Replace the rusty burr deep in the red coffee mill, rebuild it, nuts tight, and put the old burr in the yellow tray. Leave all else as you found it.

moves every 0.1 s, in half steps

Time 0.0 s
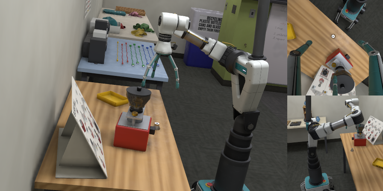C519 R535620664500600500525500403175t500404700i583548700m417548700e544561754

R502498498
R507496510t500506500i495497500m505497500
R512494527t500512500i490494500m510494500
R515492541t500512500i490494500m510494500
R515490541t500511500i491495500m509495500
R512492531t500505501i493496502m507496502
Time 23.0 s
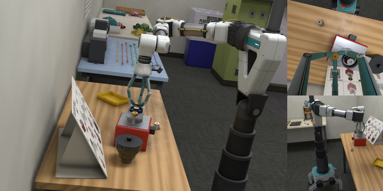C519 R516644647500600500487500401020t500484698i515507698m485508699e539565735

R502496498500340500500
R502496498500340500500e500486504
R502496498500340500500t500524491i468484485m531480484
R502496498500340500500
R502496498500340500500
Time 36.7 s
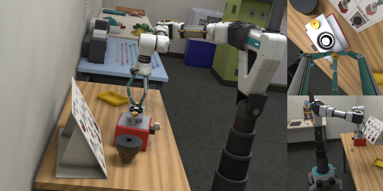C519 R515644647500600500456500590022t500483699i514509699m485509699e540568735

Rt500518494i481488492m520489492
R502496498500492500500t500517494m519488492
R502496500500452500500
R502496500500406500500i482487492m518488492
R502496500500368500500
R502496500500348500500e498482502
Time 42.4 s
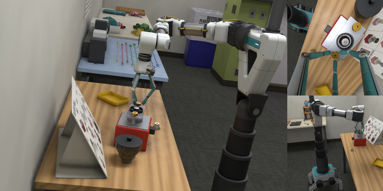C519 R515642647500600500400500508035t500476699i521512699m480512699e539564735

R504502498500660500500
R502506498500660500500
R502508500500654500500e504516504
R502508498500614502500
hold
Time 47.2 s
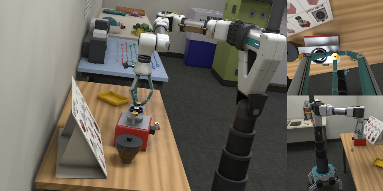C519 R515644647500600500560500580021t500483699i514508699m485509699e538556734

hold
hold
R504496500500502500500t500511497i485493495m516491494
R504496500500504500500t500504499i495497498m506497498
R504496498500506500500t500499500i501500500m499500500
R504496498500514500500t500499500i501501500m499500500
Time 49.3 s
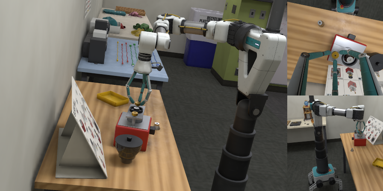C519 R515642647500600500464500407035t500476699i521512700m480512699e539560735

R504498498500660500500
R502498498500660500500
R502498500500660500500
R502498500500660500500e502508502
R504498498500660500500
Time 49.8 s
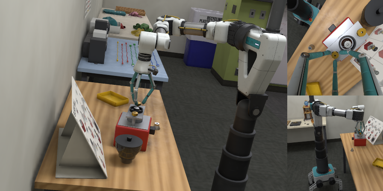C519 R515642647500600500401500487035t500476699i521512700m480512699e539562735

R504498498500660502500
R502500498500660502500
R502506500500660502500e504514506
R502508500500652500500
R502508500500612500500
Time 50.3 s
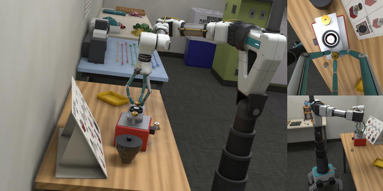C519 R515643647500600500440500580035t500476699i521512700m480512699e540564735

R502504498500566500500
hold
hold
hold
R504498500
Rt500502500i498499500m502499500
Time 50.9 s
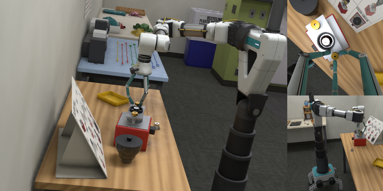C519 R515643647500600500457500590035t500476699i521512700m480512699e540565735

Rt500504500i496497500m504498500
hold
Rt500504500i496498500m504498500
Rt500504500i496498500m504498500
Rt500504500i495498500m501500500
Rt500502499i495498498m504497498
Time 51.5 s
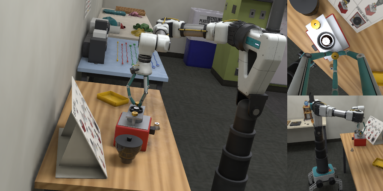C519 R515643647500600500457500590023t500482699i515509699m484509699e540565735

R502498498t500508497i488493495m512493495
Rt500511496i485491494m516491494
hold
R502496498500492500500
R502496498500452500500m514492495
R502496498500406500500e500490504
R502496498500368500500
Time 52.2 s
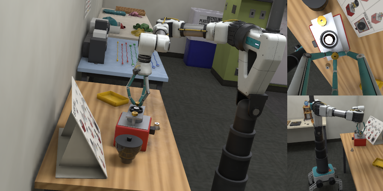C519 R515643647500600500433500575022t500483699i514509699m484509699e540565735

R504496498500348500500
R504496498500342500500i488490495e500486504
R504498498500340500500i487489495m516492495
R504498500500338500500t500512496i485488493m518491493
R504498500500338500500t500514495i482487492m520489492
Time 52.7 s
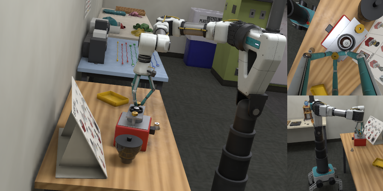C519 R515643647500600500402500478022t500483698i514509699m485509699e539563735

R502496500500338500500t500515495i481486492m521488492e500484504
R502496500500338500500
R502496500502340500500
R502498498502340500500
R502498500500340500500e500488502
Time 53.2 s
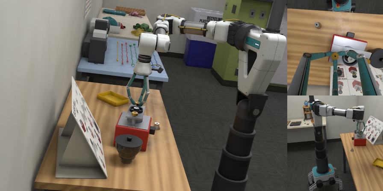C519 R515643647500600500473500404021t500483698i514509699m485509699e539561735

R502498500500338500500
R502496500500338500500
R502498500500338500500
R502498500500338500500e500490500
R502498500500338500500
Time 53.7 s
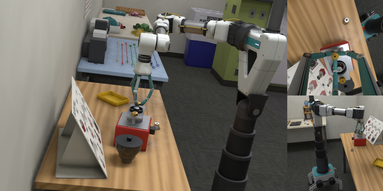C519 R516643647500600500573500431021t500483698i514509699m485509699e539559735

R502498500500340500500i482485491m520488492
R502498498500340500500
R502496498500340500500e500490502
R502494498500338502500
R502492498500338502500
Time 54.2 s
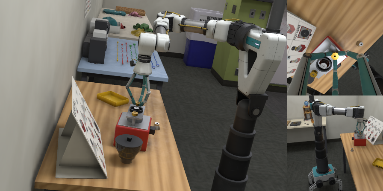C519 R516643647500600500595500532021t500483698i514508699m486509699e539557734

R502490498500346502500e500484502
R502492500500386500500e500490500
hold
R502496498500472500500
Rt500512497i485488494m516489494
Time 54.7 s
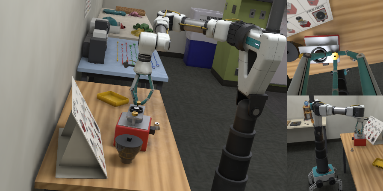C519 R515643647500600500560500580021t500483698i514508699m486509699e539555734

Rt500509498i488490495m512490495
hold
R502496500500502500500t500510497m513491495
R502484504500508500500t500513496i486489494m515491494
R503472514500518500500t500514495i484488493m517490493
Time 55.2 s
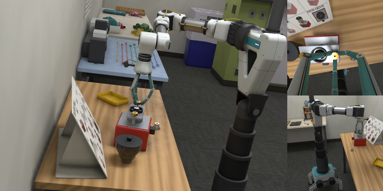C519 R515642647500600500561500580022t500482699i514507699m485508699e539555734

R505462536500546500500t500513496i486489494m515491494
R506462562500576500500t500511497i488491495m512492496
R508474584500604500500e543490575
R509494594500622500500e552496585
R508528588502632500500t500513496i486489494m515490494
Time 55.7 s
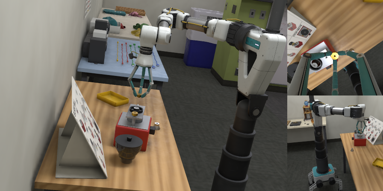C519 R516637661500600500594500534022t500482699i515507699m485508699e544553745

R507560574502638500500t500514495i484488493m517489493
R506588560502640500500t500516495i482487492m519488492
R506604550502640500500
R507610546500638500500e526550526
R507612546500638502500
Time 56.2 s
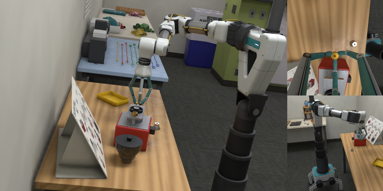C519 R517655672501600500583500444021t500482699i514507699m486508699e551561754

R507612544500638502500
R505610544500636502500
R505602540500624502500
R505588536500610502500m517487493
R506570526500584502500
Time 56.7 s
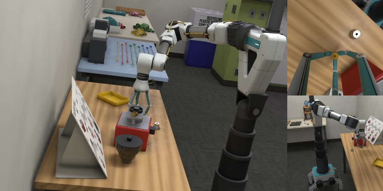C519 R517676680500600500513500401021t500482699i514507699m486508699e555571757

R505554518500560500500e508520503
R503540510500534500500t500510497i488491495m511491496
R502530504
R502518500t500511497
Rm512491495
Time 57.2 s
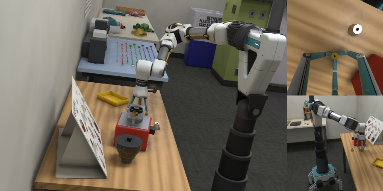C519 R517683682500600500493500400022t500481699i514507699m485508699e556574757

hold
hold
hold
Rt500506499i494495498m506496498
R502496498t500501500i500500501m500500501
Rt500499500i501501500m499500500
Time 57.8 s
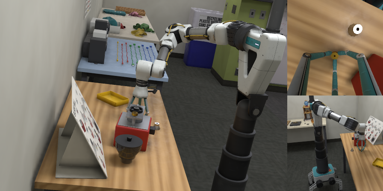C519 R517683682500600500493500400024t500480699i516508700m484508700e556574757

Rt500499500i501501500m499501500
Rt500498499i502501499m498501499
Rt500497500m498501500
Rt500495500i505503500m495503500
Rt500497500m496503500
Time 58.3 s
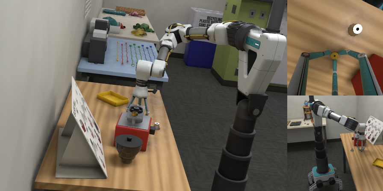C519 R517683682500600500493500400034t500475699i519511699m480511699e556574757

R502492498500502500500t500499500m498502500
R502474496500506500500
R501448492500516500500
R500412474500548502500
R501384456500582500500
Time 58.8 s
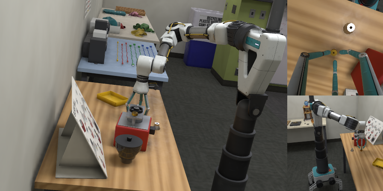C519 R517675680500600500479500402036t500475699i521512699m479512699e556572758

R500362440500612500500e479464485
R497350430500628500500e470462474
R499346424502636500500e461454465
R498350420502640500500
R497370406500642498500
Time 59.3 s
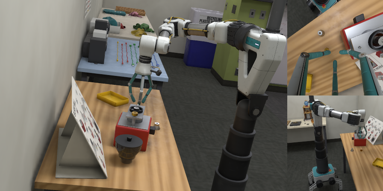C519 R516647667499600500412500452036t500475699i521512699m479512699e550565752

R496396388500644500500
R494436364500644500500e432488391
R491468344500642500500
R492492334500640500500
R492502334500634500500
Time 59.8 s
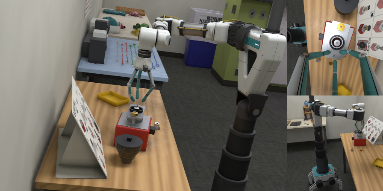C519 R514637639500600501410500544036t500475699i521512699m479512699e537563730

R493506350500622500500
R495506372498604502500
R497506406498578502500e484510419
R500506438498552502500
R502504466
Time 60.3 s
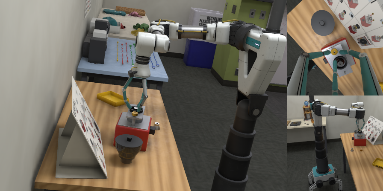C519 R513638618501600501451500587036t500475699i521512699m479512699e532566708

hold
R502500494500504502500
R502498498
hold
R502496500500500500500
hold
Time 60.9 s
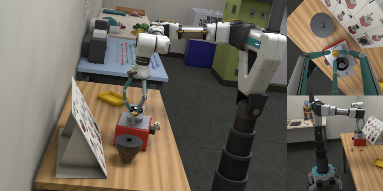C519 R513639617500600500453500589036t500475699i521512699m479512699e531566707

hold
hold
R504512498
R504526498
R504534498
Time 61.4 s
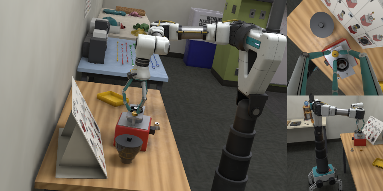C519 R513641617500600500454500589036t500475699i521512699m479512699e532567707

R502530498
hold
hold
hold
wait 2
Rt500504500i496498500m504498500
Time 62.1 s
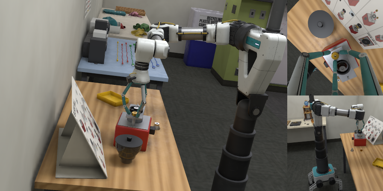C519 R513644617500600500454500589036t500475699i521512699m479512699e532569707

hold
Rt500504500i496498500m504498500
Rt500504500i497499500m503498500
Rt500511497i486492495m514492495
Rt500526490i467481484m533481484
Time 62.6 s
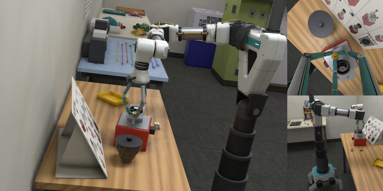C519 R513644617500600500454500589022t500483699i516509699m485508699e532569707

Rt500523491i469482486m530483486
Rt500518493i474486489m525486489
R504498500500492500500i474488489
R504498500500474500500t500517494m524485489
R504498500500448500500t500518493i473487488m526484488
R504498500500422500500t500521492i470484486m530483486
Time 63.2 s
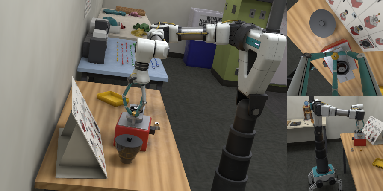C519 R513644617500600500444500583021t500483698i514509698m485508698e532569707

R504498500500394500500t500525490i467481484m534481483e498486502
R504496500500370500500t500529488i462478480m540478479
R502496500500354500500t500529488i460478479m540477478
R502496500500346500500
R502496500500342500500i461479479e498484504
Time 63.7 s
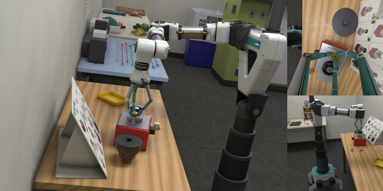C519 R513644617500600500401500515020t500484697i514508698m485508698e531566707

R502496500500340500500i462480480m539478479
R502496500500340500500
R502496500500340500500e498484500
R502496500500340500500
R502496500502340500500t500527489
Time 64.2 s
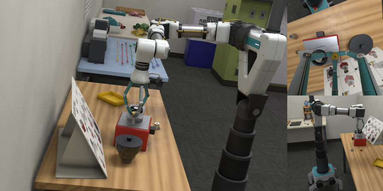C519 R513644617500600500440500420020t500484697i514508698m485508698e531563707

R502496500502340500500e498484496
R502496498502340500500
R502496498500340498500
R502496498500340498500
R502496498500340500500e498488496
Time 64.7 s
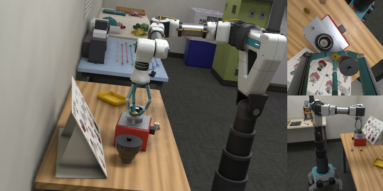C519 R513644617500600500542500409020t500484697i514508698m485508698e531561707

R502496498500340500500
R502496498500340500500
R502496498500340500500e500490500
R502496498500340500500t500528489m540479479
R504496498500340500500
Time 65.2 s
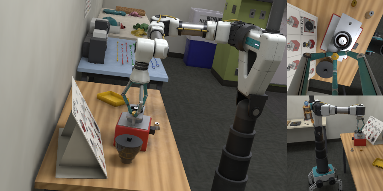C519 R513644617501600500600499493020t500484697i514508698m485508698e531559706

R504496498500340500500e500490500
R504496498500340500500
R504496498500364502500
R504496498500410502500t500527489i463480481m539480479
hold
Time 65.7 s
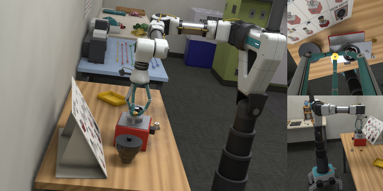C519 R513644617500600500562500578020t500484697i514508698m485508698e531558706

R504496498500484500500
hold
Ri462480480m540479479
hold
Rt500514495i480490492m521488491
R504496500500502500500t500501500i500500501m500500501
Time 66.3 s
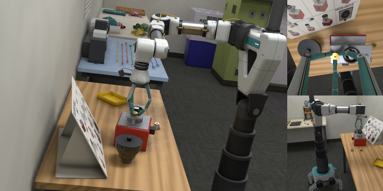C519 R513644617500600500557500582021t500484698i515508699m485508699e531558706

R504496500500504500500t500499500i501500500m499500500
R504498500500506500500t500499500i501500500m499501500
R504496500500532500500t500499499i501501499m499501499
R504490498500576502500t500499499m498501499e500498504
R502486498500618502500t500499500m498501500e500498504
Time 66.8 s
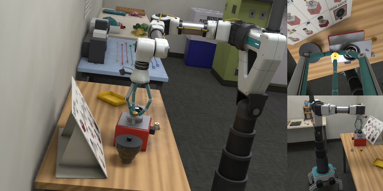C519 R513643617500600500574500568027t500480697i518510699m483510698e531558706

R502488498500644502500t500499500e500498504
R502490500500656500500i502501500m499501500e500500502
R502494500500660500500t500498501m498501501e500504502
R502496498500660500500t500497502i503502501
R502498498500660500500
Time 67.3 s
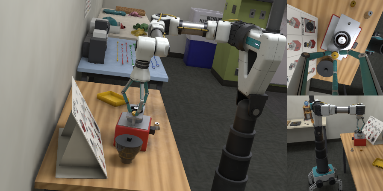C519 R513642617500600500596500471033t500477699i520511699m480511699e531558706

R502498498500660500500m499501500e500508500
R502498498500660500500t500499500
R502498500500660500500
R502498498500660500500
R502498500500662500500e502512504
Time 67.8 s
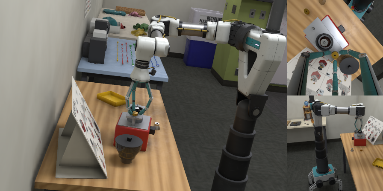C519 R513642617500600500520500402035t500476699i521512699m479512699e531560707

R504498498500662500500
R504498498500662500500e500504498
R504498498500660500500
R502498500500660500500
R502496500500660500500
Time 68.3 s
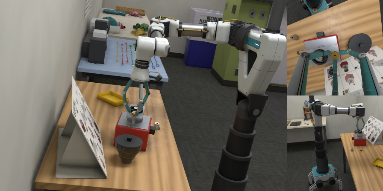C519 R513642617500600500423500437035t500476699i521512699m479512699e531561707

R502498500500660500500e502514504
R502498498500660500500
R502500498500660500500
R504502498500660500500e502516502
R504504500502660500500
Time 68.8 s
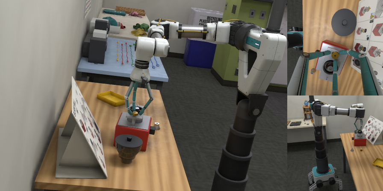C519 R513643617500600500408500538035t500476699i521512699m479512699e531565707

R502506500502662502500
R502508498502636502500e502514500
R504506498500590502500
hold
R504500500
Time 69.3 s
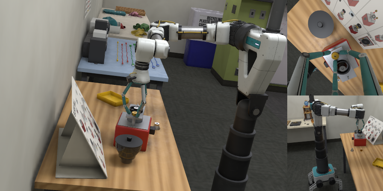C519 R513644617500600500455500589035t500476699i521512699m479512699e531567707

hold
hold
R502498498
Rt500504500i496498500m504498500
hold
Rt500504500i496498500m504498500
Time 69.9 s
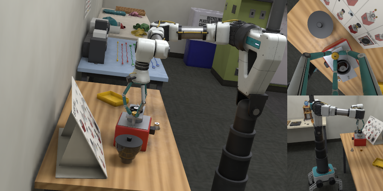C519 R513644617500600500455500589028t500480699i517510699m483510699e532567707

Rt500504500i496498500m504498500
Rt500504500i496498500m504498500
Rt500501500i499500500m500499500
Rt500506498i492495497m508495497
Rt500512496i484491494m515491494
Rt500516494i479488491m521488491
Rm520489492
R502498498500474500500
R502496500500428500500
R502496500500384500500i480487491
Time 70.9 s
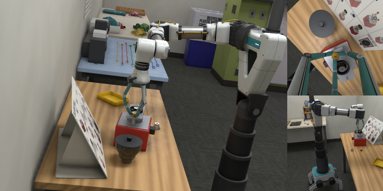C519 R513644617500600500445500584021t500484698i514510699m485508699e532567707

R502496500500356500500e498484502
R502496500500344500500m521491492
R502496498500340500500
R502496498500340500500
R502496498500340500500m521492492e498484498
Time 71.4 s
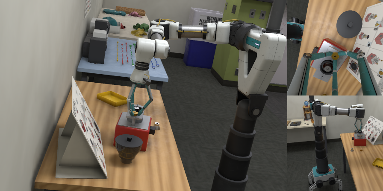C519 R513644617500600500400500498021t500483698i514509699m485508699e531564707

R502496498500340500500
R502496498500338500500
R502498498502338500500
R502498498502338500500e498484496
R502498498502338500500i481486492m522493492
